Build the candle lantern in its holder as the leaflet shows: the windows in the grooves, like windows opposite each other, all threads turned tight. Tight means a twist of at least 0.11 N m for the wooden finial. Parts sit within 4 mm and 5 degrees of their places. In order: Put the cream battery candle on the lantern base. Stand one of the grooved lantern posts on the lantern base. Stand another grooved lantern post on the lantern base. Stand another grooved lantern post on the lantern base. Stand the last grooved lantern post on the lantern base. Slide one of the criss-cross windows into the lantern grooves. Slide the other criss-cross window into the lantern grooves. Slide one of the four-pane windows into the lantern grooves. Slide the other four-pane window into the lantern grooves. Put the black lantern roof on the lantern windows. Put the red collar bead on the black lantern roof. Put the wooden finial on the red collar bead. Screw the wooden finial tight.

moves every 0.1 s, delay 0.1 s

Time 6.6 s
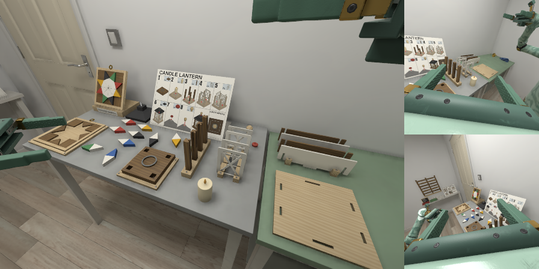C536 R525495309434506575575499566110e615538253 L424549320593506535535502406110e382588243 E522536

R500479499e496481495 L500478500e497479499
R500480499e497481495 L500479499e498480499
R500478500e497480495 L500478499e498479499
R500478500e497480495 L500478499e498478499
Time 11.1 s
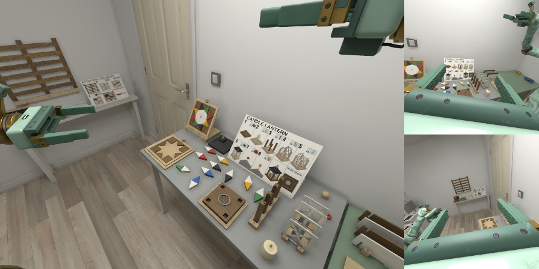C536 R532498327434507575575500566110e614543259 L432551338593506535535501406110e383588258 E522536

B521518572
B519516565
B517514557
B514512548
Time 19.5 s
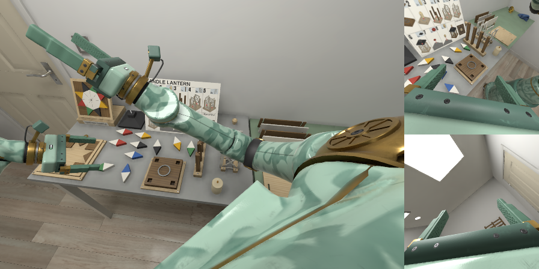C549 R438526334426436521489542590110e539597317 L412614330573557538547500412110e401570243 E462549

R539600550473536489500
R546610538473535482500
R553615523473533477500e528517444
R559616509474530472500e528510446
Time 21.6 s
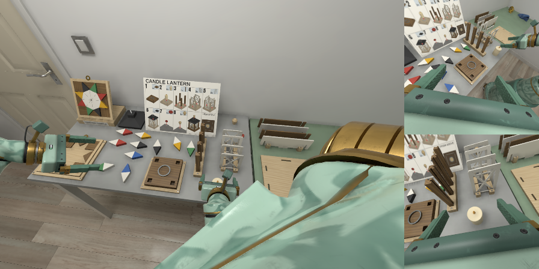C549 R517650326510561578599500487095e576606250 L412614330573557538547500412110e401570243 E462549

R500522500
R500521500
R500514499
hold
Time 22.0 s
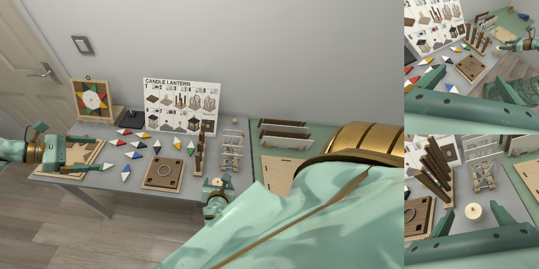C549 R517658326510562578599500487080e575607252 L412614330573557538547500412110e401570243 E462549

R500501499
hold
hold
R500501501
R500503502
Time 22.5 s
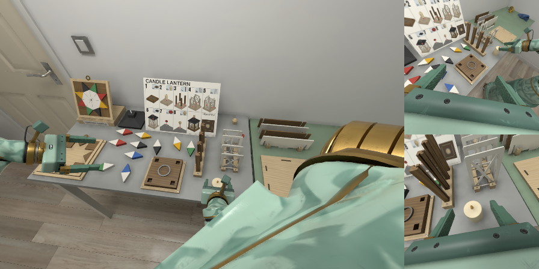C549 R517659326510562578599500487080e574607252 L412614330573557538547500412110e401570243 E462549

R501504503
R501504504
R500504504
R500504503
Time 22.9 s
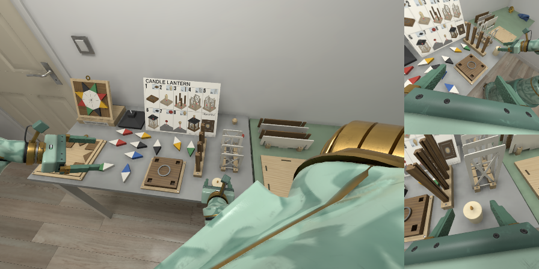C549 R517661328510562578599500487080e574607253 L412614330573557538547500412110e401570243 E462549

R501504503
R501504503
R501504503501501501500
R500504503
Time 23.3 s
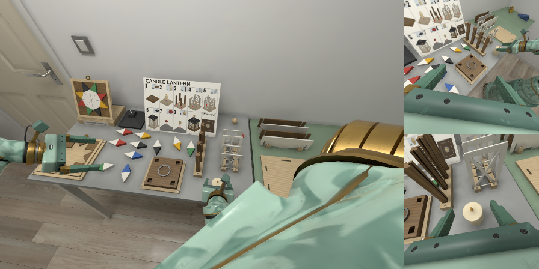C549 R517663329510562578599500487080e574608254 L412614330573557538547500412110e401570243 E462549

R500504503500500500500
R500505503
R501505503
R501504503
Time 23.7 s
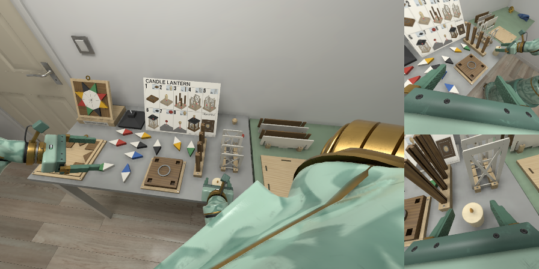C549 R517665330510562578599500486080e573608256 L412614330573557538547500412110e401570243 E462549

R501504503
R500505503
R500505502
R500505501
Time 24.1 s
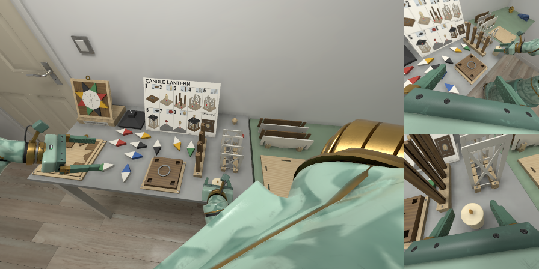C549 R517667332510562578599500487080e573609257 L412614330573557538547500412110e401570243 E462549

R501505501
R500505502
R500505502
R500505501
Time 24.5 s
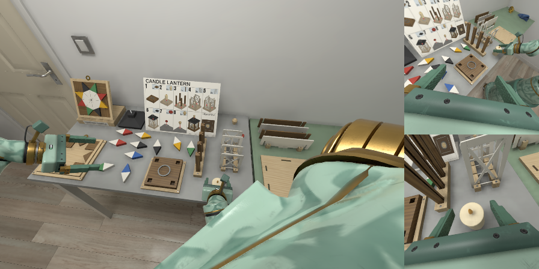C549 R517669333510562578599500487080e572609258 L412614330573557538547500412110e401570243 E462549

R501505501
R501506500
R500506500
R499505500
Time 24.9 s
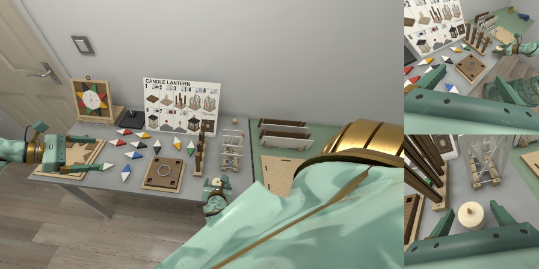C549 R518672333510562578599500486080e571609259 L412614330573557538547500412110e401570243 E462549

R500505499
R500505499
R500504500
hold
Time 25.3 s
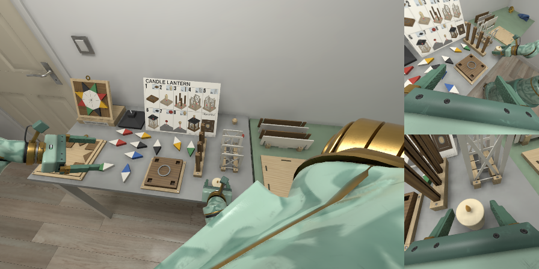C549 R518674333510562578599500487080e571610259 L412614330573557538547500412110e401570243 E462549

hold
R500500499501500500460
R500500499501500500460
R500500499500500500460
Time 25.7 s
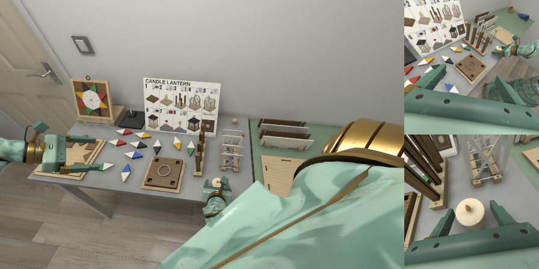C549 R518675333510561578599500486065e570610260 L412614330573557538547500412110e401570243 E462549

R500499500500500500490
R500499500500500500490
R500499500500500500490
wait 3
R501493500
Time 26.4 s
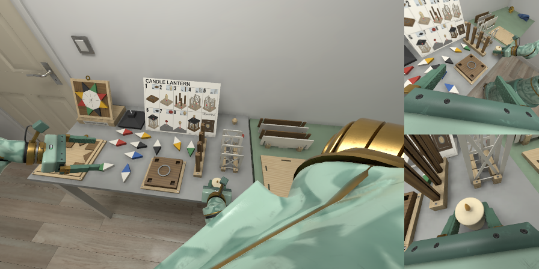C549 R517675333510561579599500487047e570610260 L412614330573557538547500412110e401570243 E462549

R501481499
R494473499500499500500
R483469500500496500500
R469476500500493500500
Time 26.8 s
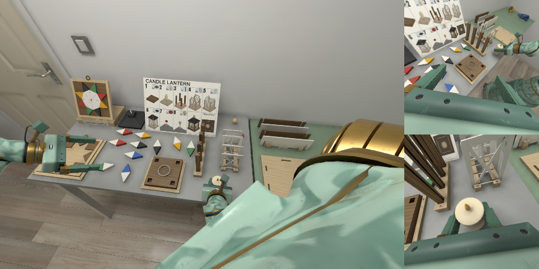C549 R516668333510561578599501487047e572609258 L412614330573557538547500412110e401570243 E462549

R456488499500491500500
R448496500500489500500
R447499501500488500500
R448500504500488501500
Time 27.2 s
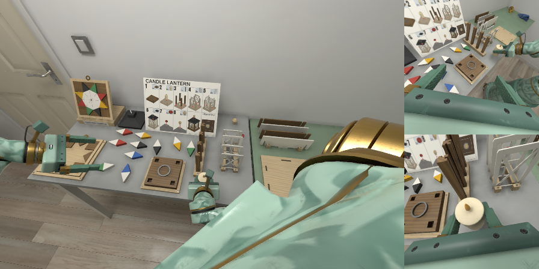C549 R500662333500561579600500500047e564612261 L413614330573557538547500412110e401570243 E462549

R449500509500488501500
R451499516500487500500
R453499521499487500500
R457500524499488500500
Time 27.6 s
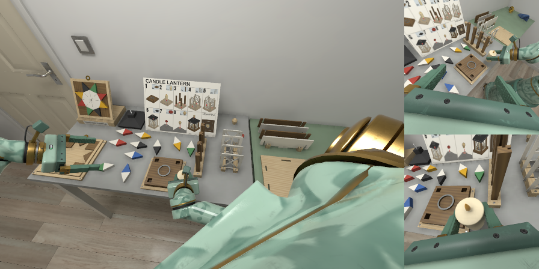C549 R478662337487561578599500517047e552614270 L412614330573557539547500412110e401570243 E462549

R462500525500490501500
R467499523500491501500
R472499520499492500500
R479502516499493500500
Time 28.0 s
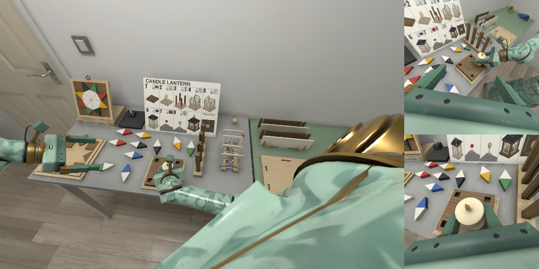C549 R461661347475561575595500532047e542612282 L412614330573557538547500412110e401570243 E462549

R485506511500495500500
R493506506
R498503502
R500500500
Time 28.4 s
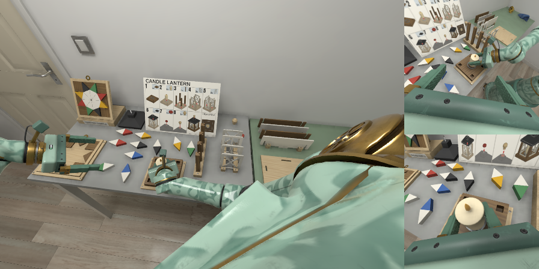C549 R454663352470561573592499538047e537611288 L412614330573557538547500412110e401570243 E462549

hold
hold
R500501500500500501500
R500503501
R499504501500500501500
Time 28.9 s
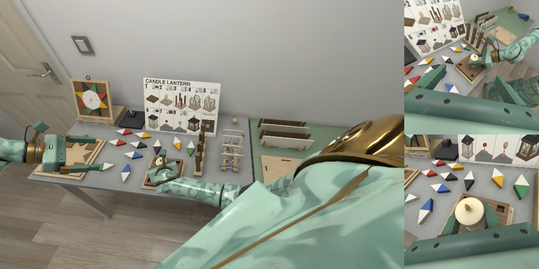C549 R454664352470561573592500538047e537611289 L412614330573557538547500412110e401570243 E462549

R499504501
R500503500
R501503499
R501503499
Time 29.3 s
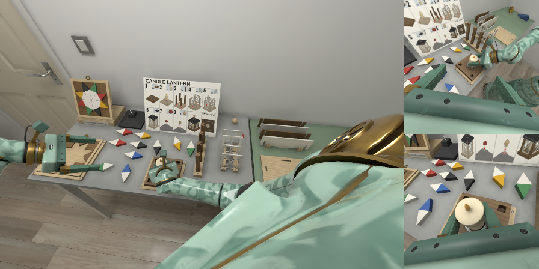C549 R453665353469561573592501538047e536610289 L413614330573557538547500412110e401570243 E462549

R500502499
R500502500
R500502500
R500502500
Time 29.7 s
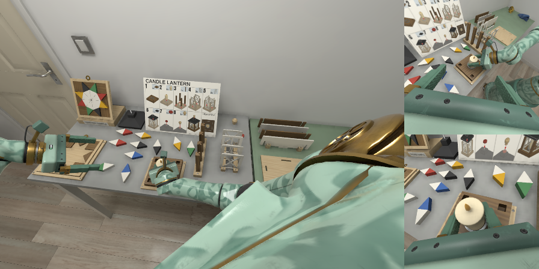C549 R453667353469561573592501538047e535610289 L412614330573557538547500412110e401570243 E462549

R500502499
R500502499
R500501500
hold
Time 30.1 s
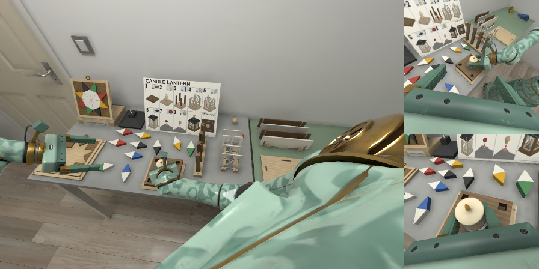C549 R453668353469561573592501538047e535610289 L412614330573557538547500412110e401570243 E462549

hold
R501500500501501500516
hold
R500500499500500500500
